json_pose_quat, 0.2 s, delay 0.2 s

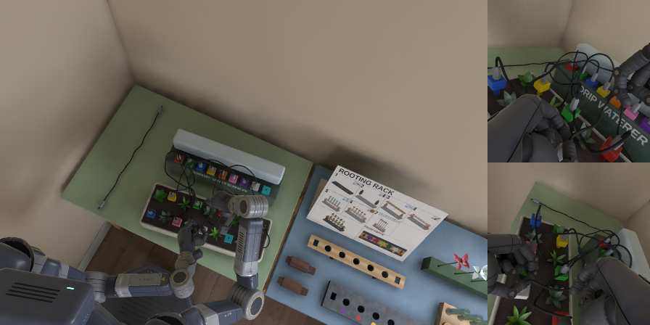R 473 -173 215, -16 -7 -98, 28 95 -12, 17, tips 17 24 107, 17 70 108, 6 43 74, -10 40 66, -22 39 60. L 419 -138 150, 73 -35 -59, -40 -91 4, 0, tips 19 -40 105, 20 -52 107, 7 -45 63, -10 -43 56, -22 -42 51. Base. Camera 200 -272 1477, 36 7 -93, 40 -91 8
{"right": {"position": [0.473, -0.173, 0.215], "rotation": [0.073, -0.144, -0.986, 0.049], "gripper": 0.017, "thumb": [0.017, 0.024, 0.107], "index": [0.017, 0.070, 0.108], "middle": [0.006, 0.043, 0.074], "ring": [-0.010, 0.040, 0.066], "little": [-0.022, 0.039, 0.060]}, "left": {"position": [0.419, -0.138, 0.150], "rotation": [0.111, 0.874, -0.175, 0.440], "gripper": 0.000, "thumb": [0.019, -0.040, 0.105], "index": [0.020, -0.052, 0.107], "middle": [0.007, -0.045, 0.063], "ring": [-0.010, -0.043, 0.056], "little": [-0.022, -0.042, 0.051]}, "base": [0.000, 0.000, 0.000]}

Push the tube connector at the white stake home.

{"right": {"position": [0.468, -0.174, 0.185], "rotation": [0.071, -0.140, -0.986, 0.052], "middle": [0.006, 0.044, 0.074], "ring": [-0.010, 0.041, 0.065], "little": [-0.021, 0.039, 0.060]}, "left": {"position": [0.419, -0.136, 0.139], "rotation": [0.108, 0.877, -0.175, 0.434], "thumb": [0.023, -0.066, 0.084], "index": [0.026, -0.025, 0.083], "middle": [0.007, -0.044, 0.063], "ring": [-0.011, -0.044, 0.055], "little": [-0.021, -0.041, 0.051]}}
